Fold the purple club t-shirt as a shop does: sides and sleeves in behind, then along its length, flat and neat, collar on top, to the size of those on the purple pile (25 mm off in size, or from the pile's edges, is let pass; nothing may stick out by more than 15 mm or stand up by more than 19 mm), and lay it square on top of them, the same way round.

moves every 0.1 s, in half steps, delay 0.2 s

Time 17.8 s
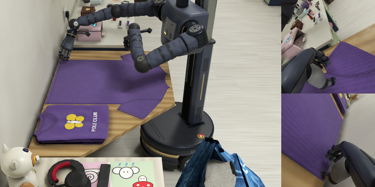C535 R385776744466594500502500400038t515520624i521573625m504573626r488574622l472576609e464721810 L494763752500600499520499402038t515479625i521427625m504427626r488426622l473424609e506729652

L516520552500508500500
L516524548500508500500
L514526544500508500500
L512526541501506502500e505526540
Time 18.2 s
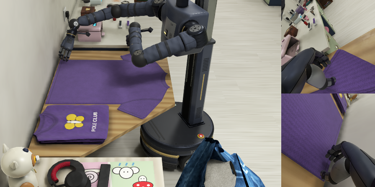C535 R385776744466594500502500400038t515520624i521573625m504573626r488574622l472576609e464721810 L497768764500600499512499401038t515479625i521427625m504427626r488426622l473424609e503729662

L513526538503506501500e508530536
L514526535502506499500
L512524530500506500500
L508514518
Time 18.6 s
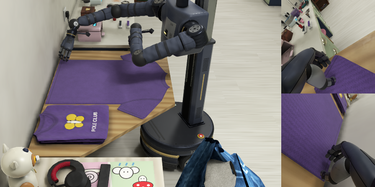C535 R385776744466594500502500400038t515520624i521573625m504573626r488574622l472576609e464721810 L499774773500600500507500400038t515479625i521427625m504427626r488426622l473424609e504734670

hold
hold
hold
hold
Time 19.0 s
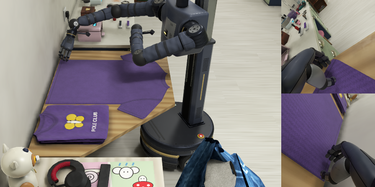C535 R385776744466594500502500400038t515520624i521573625m504573626r488574622l472576609e464721810 L501776776500600500505500400038t515479625i521427625m504427626r488426622l473424609e505735673

R500502500 L500502500
R500504500497500499500 L500504500
R500508500496500497500 L500508500
R500510500496500495500 L500510500
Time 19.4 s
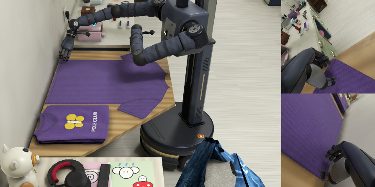C535 R385777744466594499502499400038t515520624i521573625m504573626r488574622l472576609e464722810 L501776776500600500505500400038t515479625i521427625m504427626r488426622l473424609e505735673

R500512500496500495500 L500514500e506512499
R500514500496500495500 L500514500e512522501
R500514500496500495500 L500514500e514526502
R500512500496500495500 L500512500e512522501
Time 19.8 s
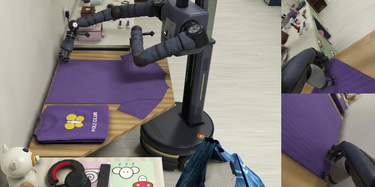C535 R385779744470595496501496400038t515520624i521573625m504573626r488574622l472576609e464723809 L501779776500600500505500400038t515479625i521427625m504427626r488426622l473424609e506738673

R500508500498500496500 L500510500e507514501
R500506500498500496500 L500506500
Rt500500501
Lm500500499
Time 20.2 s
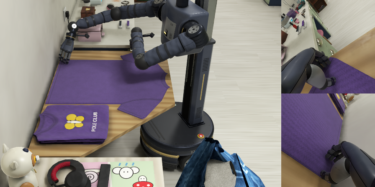C535 R385781744472596494501494400038t515520624i521573625m504573626r488574622l472576609e463725807 L501781776500600500505500400038t515479625i521427625m504427626r488426622l473424609e508741673

hold
Lt500500499
Lm500499500
hold
R500504500 L500502500i500500501
R500506500 Lt500497500i500501500r500505500l500505500
L500504500t500491499i500504500m500502500
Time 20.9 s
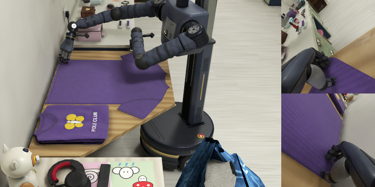C535 R385781744473596494501494400038t515521625i521573625m504573626r488574622l472576609e463725807 L501781776500600500505500400038t515480624i521427625m504427625r488426622l473424609e508741673

R500508500t501499500 L499506498t501487498i500506499m500503500l500504500
R500510500 L499506498t501491498r500502500l500503500
Lt500497500m500502500r500503500l500503500
Lt500502501i500501500r500503500l500503500
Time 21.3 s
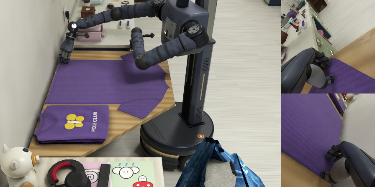C535 R385781744472596494501494400038t514520624i521573625m504573626r488574622l472576609e463725807 L501782776500600500505500400024t516469622i521431625m504429624r488431622l472429609e508741673

Lt499504501
Li500500501m500501501r500502500l500502500
Rt501504500i500497501m500495500r500496500l500497500 Lt500500501i500501500m500502500
R499508498t501505500i500496501r500495500l500496500 L498506496t501488497i500506498m500504499
R498508496i500495500m500494500r500495500l500496500 L499506494t502475491i500514496m500508498r500501500l500501500
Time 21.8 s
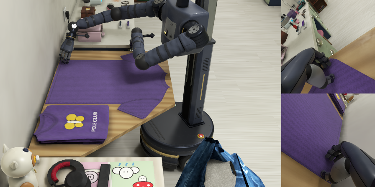C535 R385781744472596494501494400037t514520624i521573625m504572626r488573622l472575609e463725807 L501781776500600501505501400025t515471623i521432625m504431625r488435622l472433609e508741673

R499508494t501505500i500493500m500494500r500495500l500495500 L498504492t503470487i500516495m500509498r500502500l500502500
R501508493t501505500i500493500m500494500r500495500l500495500 L498502492i499512496m500508498r500503500l500503500
R501508493t501505500i500494500m500494500r500495500l500495500 L498502492t502488495i499510497m500506499r500504500l500504500
R501508493t502505500i500492500m500494500r500495500l500495500 L499502494t502490495i499512496m500505499r500504500l500504500
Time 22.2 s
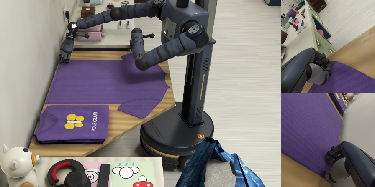C535 R385781743472596494501494400026t513525624i521566626m504564626r488566622l472569609e463725806 L501782775500600500505500400000t516449616i521442622m504441622r488437622l472435609e508742672

Rt502506500i500492500m500494500r500495500l500495500 L499502494t503489495i500513496m500504500r500504500l500504500
R500508496t501506500i500492499m500494500r500495500l500494500 L499502494t503488494i500514496m500504500r500503500l500504500
R500508496t501505500i500491499m500494500r500494500l500494500 L499502494t503487493i499515495m500504499r500503500
R501508497t500506500i500491499m500494500r500494500l500494500 Lt503486493i499516495m500505499r500503500l500503500
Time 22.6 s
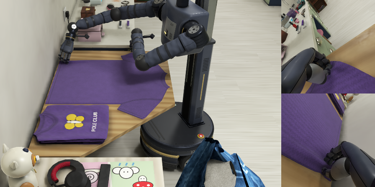C535 R385781741472596493501493400012t515530625i521559626m504556626r488559622l472563609e463725806 L501782774500600500505500400000t516448617i521443623m504445622r488442622l472440609e508742671

R500508500t501506500i500492499m500494499r500494500l500494500 Lt503485493i499516494r500503500l500503500
R499508498t500507499i500492498m500494499r500494500l500494500 L499504498t503484492m501505499
R501508497t501508499i500493498m500495499r500494500l501494500 Lt504483491i498517493m501506498r500503500l501503500
R501508497t501505499i500496499m500498499r500495500l501494500 L499504498
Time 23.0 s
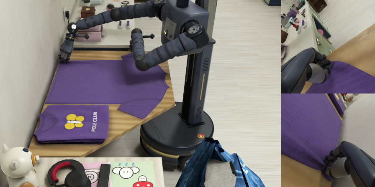C535 R385781740472596493501493400002t514534625i521552626m504551626r488552622l472555610e463725805 L501782773500600500505500400000t515448618i522444624m504446623r488445622l472444609e508742670

Rt503518494i499489496m501495497 Lt504483490r500502500
R499508498t505532486i498482492m501491495 Lt504482490i498518493l500501500
Rt506540480i497478489m501488493 Lm500506497r500501500
Li498518492l500501500
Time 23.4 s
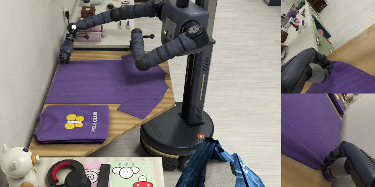C535 R385781740472596493501494400000t514535625i521550625m504550626r488547622l473549610e463725805 L501782773500600500505500400000t516448618i522444625m504447623r488448622l473446609e508742670

L499506498t504481489i497518492m500507497r500502500l500501500
Ll500501500
Lt503486492i495511495l500501500
Ll500501500
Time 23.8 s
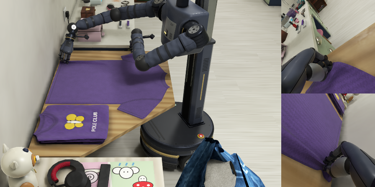C535 R385781740472596493501493400000t514536625i522550626m505551626r488547622l473549610e463725805 L501782773500600500505500400000t515442616i523451623m504449623r488449622l473447610e508742670

Li498512494
Li500513494
hold
R500502500500500500500 L500500500r500501500
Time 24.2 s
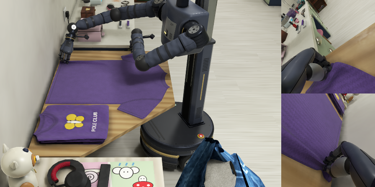C535 R385781740472596493501493400000t514536625i522550626m505551626r488547622l473549610e463725805 L501782773500600500505500400000t514442616i522451623m503449623r488450622l473448610e508742670

Li496510495m501506498l500501500
R498502501
hold
Li498511495m501506497
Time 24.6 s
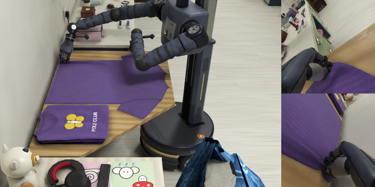C535 R385781740472596493501493400000t514536625i522550626m505551626r488547622l473549610e463725805 L501782773500600500505500400000t514441616i521453622m503449623r488451622l472449610e508742670

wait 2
Lt505487492
hold
L500496500501500502500r500501500
L500490500502500504500
L499486498503500505500t504495497i498506497m501501499r499496500l499497500
L499484498501500506500t502516505i499492501m500489501r499486501l498487501
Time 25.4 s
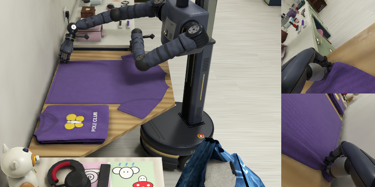C535 R385781740472596493501493400000t514536625i522550626m505551626r488547622l473549610e463725805 L501781773499600500505500400000t514440616i522453623m503450623r488451622l472449610e508741670

L499486498502500508500t501537508i501477503m500477503r499475501l499477501
L502490499502500508500t501538509i499474503m499481502r500476500l501478500
L501492497502500508500t501535510m500485502r501486499
L500492496503500507500t501521503i499487501m501491500l501493499
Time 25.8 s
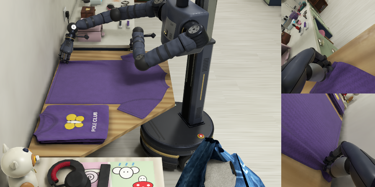C535 R385781740472596493501493400000t514536625i522550626m505551626r488547622l473549610e463725805 L501778773494600502505502400000t513449617i522447622m503437625r486432623l471431611e508740669

L500494496503500507500t500509500m501494500
L501496497503500507500i500498500l500499499
L501498497503500507500
L501498497503500505500
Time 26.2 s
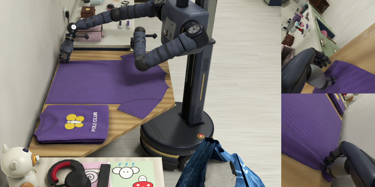C535 R385781740472596493501493400000t514536625i522550626m505551626r488547622l473549610e463725805 L501777772488599504505504400043t515482625i521424626m504424625r487423622l472421610e508740667

L499500498
hold
hold
hold
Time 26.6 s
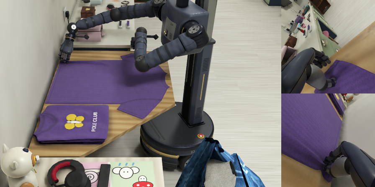C535 R385781740472596493501493400000t514536625i522550626m505551626r488547622l473549610e463725805 L501776772485599505505506400044t515483624i521424626m504424625r488423622l472421609e508741666

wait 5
L499502498
L499504498
L499506498
L499508498
L499512498
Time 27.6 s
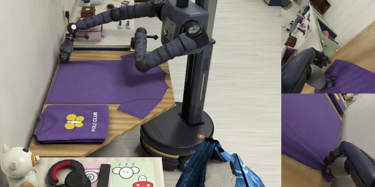C535 R385781740472596493501493400000t514536625i522550626m505551626r488547622l473549610e463725805 L501777771485599505505506400044t515483624i521424626m504424625r488423622l472421609e508741666

L501512497498500501500e512520501
L501512497e515526504
L499514498e514524502
L499512498
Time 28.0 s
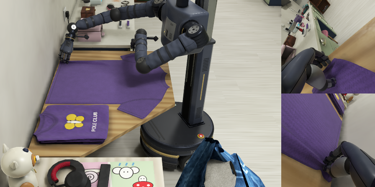C535 R385781740472596493501493400000t514536625i522550626m505551626r488547622l473549610e463725805 L501779771485599504505505400044t515483624i521424626m504424625r488423622l472421609e510745666

L499510498
L500508500
L499506498
hold
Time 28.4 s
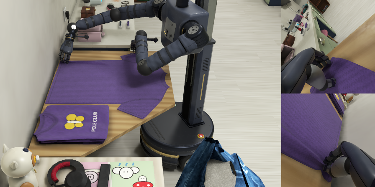C535 R385781740472596493501493400000t514536625i522550626m505551626r488547622l473549610e463725805 L501781771484599504505505400044t515482624i521424626m504424625r488423622l472421609e512746666

L499506498
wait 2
L498506496t501495500i500506500m500505500r500505500l500506500
L500506496
L499506494i500506500m500505500r500505500l500506500
L499506494t500496500i500506500m500505500r500506500l500506500
L499506494t500496500i500506500m500505500l500505500
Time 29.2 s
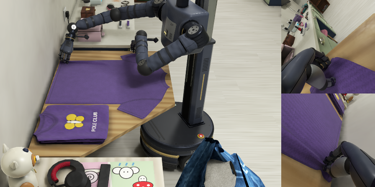C535 R385781740472596493501493400000t514536625i522550626m505551626r488547622l473549610e463725805 L501781770484599504505505400036t515479624i521429626m504428625r488428622l472427609e512746665

L499506494t500496500i500507499m500505500r500506500l500505500
L499506494t500496500i500507499m500505500r500506500l501505500
L499506494t500496500i500506500m500505500r500506500l501505500
L499506494t500496500i500504500m500505500r500506500l500505500
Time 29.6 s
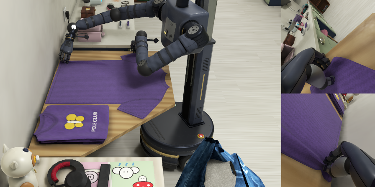C535 R385781740472596493501493400000t514536625i522550626m505551626r488547622l473549610e463725805 L501781769484599505505505400025t515475624i521436625m504435625r488436622l472434609e512747664

L499506494t501496500i500505500m500505500r500506500l500504500
L499506494t501495500i500506500m500505500r500506500l500504500
L499506494t500495500m500505500r500506500l500505500
L499506494t500495500i500506500m500505500r500506500
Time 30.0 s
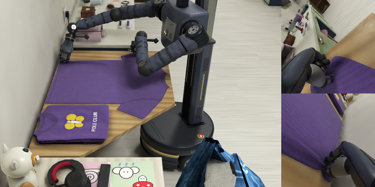C535 R385781740472596493501493400000t514536625i522550626m505551626r488547622l473549610e463725805 L501781768484599505505506400015t515471624i521441626m504441625r487443622l472440609e512747663

L498508492t500495500i500507500m500505500r500506499l500505500
L498508492t500495500i500507499m500505500r500506499l500505500
L498508492t500495500i500503499m500505500l500505500
Lt500494500m500506500l500505500
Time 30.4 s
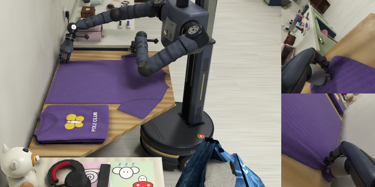C535 R385781740472596493501493400000t514536625i522550626m505551626r488547622l473549610e463725805 L501781767484599505505506400003t515465625i521447626m504447626r487451621l472446609e512747662

Lt500493499
Lt500492499
Lt501484495i499510497m501507497
Lt503470487i498517493m501511494
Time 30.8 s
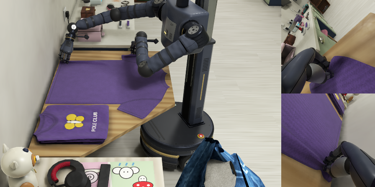C535 R385781740472596493501493400000t514536625i522550626m505551626r488547622l473549610e463725805 L501781767484599505505506400001t515464625i521446626m504449627r487453621l472451609e512747662

Lt505460479i497524489m501514492
hold
hold
Lm499515492
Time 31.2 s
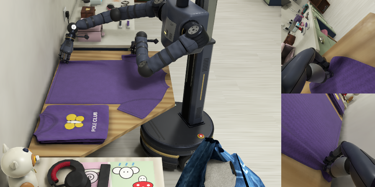C535 R385781740472596493501493400000t514536625i522550626m505551626r488547622l473549610e463725805 L500781767484599505505506400000t515463625i521448626m506449627r487453621l472451609e512747662

hold
hold
hold
R499498498503500501500 L501490497502500499500
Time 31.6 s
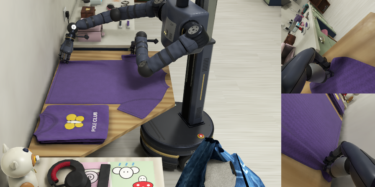C535 R385781740472596493501493400000t514536625i522550626m505551626r488547622l473549610e463725805 L500781767484599505505506400000t515463625i522448626m505449627r487453621l472451609e512747662

R499492498505500502500 L500474496t505460479
R499488498507500501500 L500466496504500500500
R501486497507500501500 L499464494506500499500
R500486496505500502500 L500466491506500499500
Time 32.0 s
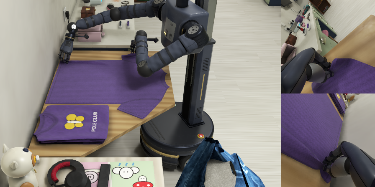C535 R385780740472596497501497400000t514536625i522550626m505551626r488547622l473549610e462724805 L500777766485599507505508400000t515463625i522448626m504449627r487453621l472451609e512745660

R500486496505500502500 L499468489504500500500
R500488496507498501500 L500470487504500500500
R499488494507500501500 L501470484506500499500e492476477
R500488491505500502500 L500470482e486462471
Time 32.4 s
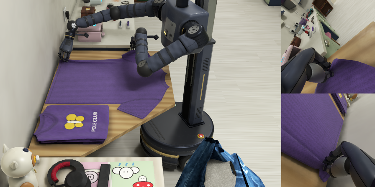C535 R385777739471596501502502400000t514536625i522550626m505551626r488547622l473549610e461722804 L500770764485598511505512401000t515463625i522448626m504449627r487453621l472451609e511744657

R502490490505500502500 L500470482504500498500e490468474
R501490493507500501500 L501472479506500499500e501484473
R500488491507498501500 L501474478506500499500
R501488488507498501500 L502474475506502499500
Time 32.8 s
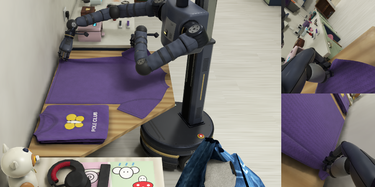C535 R385775738470595506502506400000t514536625i522550626m505551626r488547622l473549610e460720803 L501763760485598515505516401000t515463625i522448626m504449627r487453621l472451609e510738651

R502492490507500501500 L501474473
R500490491505500502500 L501476473504500498500
R499490489505500502500 L501478473506500499500
R501492488507500501500 L501480469506500499500
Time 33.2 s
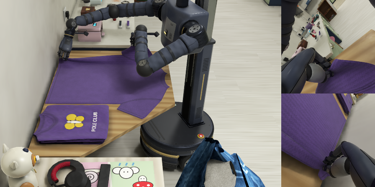C535 R385772736469594510502511401000t514536625i522550626m505551626r488547622l473549610e459718801 L501757754486597519505519402000t515462625i522448626m504449627r487453621l472451609e511736645

R500492487507500501500 L500480467506500499500
R500492487505500502500 L502482466
R501494488505500502500 L502484466504500500500
R501494488507498501500 L502486466506500499500
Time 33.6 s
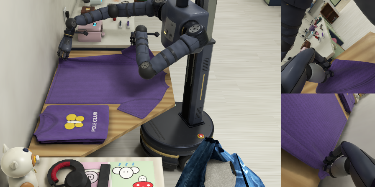C535 R385771733468594514502516401000t514536625i522550626m505551626r488547622l473549610e458716798 L501753748486596523505524403000t515462625i522448626m504449627r487453621l472451609e514735637

R500494487507498501500 L501486464505500497500e527512468
R501496484507500501500 L500488462504500498500e528512469
R500496487505500502500 L500492462504500500500
R500496487505500502500 L503492463506502499500
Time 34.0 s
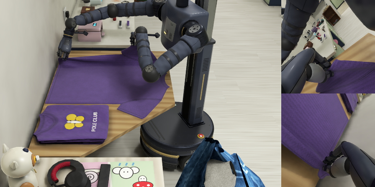C535 R385770730467592519503521402000t514536625i522550626m505551626r488547622l473549610e457715795 L501750740487596527505527404000t515462625i522448626m504449627r487453621l472451609e520736630

R500496487507500501500 L502494462
R501498484507500501500 L502496462504500500500
R502498486505500502500 L501496464506500499500
R501498493 L501498478
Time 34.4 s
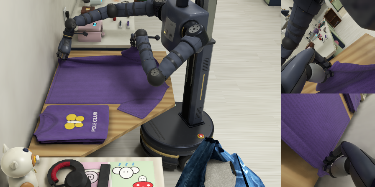C535 R385769727466591523503525403000t514536625i522550626m505551626r488547622l473549610e456713791 L501749732487594530504531405000t515462625i522448626m504449627r487453621l472451609e527736622

hold
hold
hold
hold
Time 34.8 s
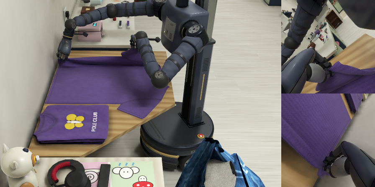C535 R385769727465591524502527404000t514536625i522550626m505551626r488547622l473549610e456713791 L501748729488594532504533406000t515462625i522448626m504449627r487453621l472451609e529736619

hold
hold
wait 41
R501500493503500501500 L500500482503500501500
R500500487507498501500 L500500467504500500500
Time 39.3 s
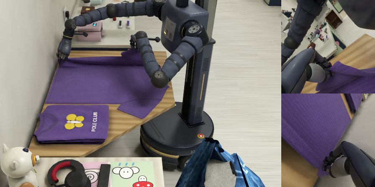C535 R385769727465591524502527404000t514536625i522550626m505551626r488547622l473549610e456713791 L501748729488594532504533406000t515462625i522448626m504449627r487453621l472451609e529736619

R501500484507498501500 L501502460506500499500
R501500484507500501500 L503504459506500499500
R500502487507500501500 L502506462
R500502487505500502500 L501508464504500500500
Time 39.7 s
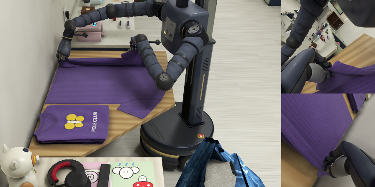C535 R385769724465589528503531405000t514536625i522550626m505551626r488547622l473549610e456713787 L501749721488593536505537407000t515462625i522448626m504449627r487453621l472451609e537737613

R500502487506500504500 L501510464506500499500
R500502487506500504500 L500512462505500497500
R500504487507500501500 L501514464504502498500
R501506488507500501500 L502514466504502500500
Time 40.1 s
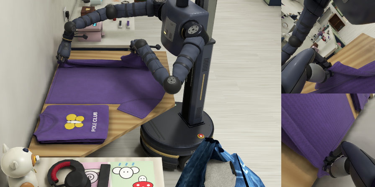C535 R385769721463587532502536407000t514536625i522550626m505551626r488547622l473549610e455712783 L502751713488591539505540408000t515462625i522448626m504449628r487453621l472451609e546738608

R500506487505498502500 L500516467506500499500
R501506488505498502500 L500518467
R501506488507500501500 L501518469504500500500
R501506488507500501500 L503520472506500499500
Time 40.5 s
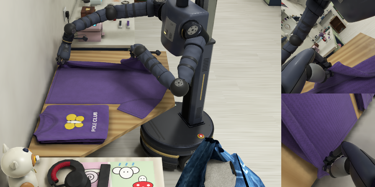C535 R385771718462585536503540408000t514536625i522550626m505551626r488547622l473549610e455712778 L502754706489590543505543410000t515462625i522448626m504449628r487453621l472451609e555739605

R499506489507500501500 L501522473505500497500
R502508490505500502500 L501522473504500500500
R500508491505500502500 L502524475504500500500
R500510491507498501500 L501526478504500500500
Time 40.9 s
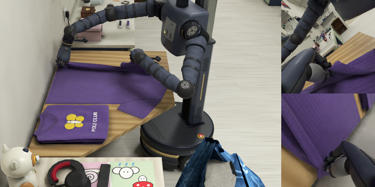C535 R385772716461583540502545411000t514536625i522550626m505551626r488547622l473549610e455712774 L502759700489588546505547412000t515462625i522448626m504449628r487453621l472451609e562740603

R500510491507498501500 L501526478506500499500
R501510493505500502500 L501528479
R502510495505500502500 L501528484504502498500
R500510496507500501500 L500528485506502499500
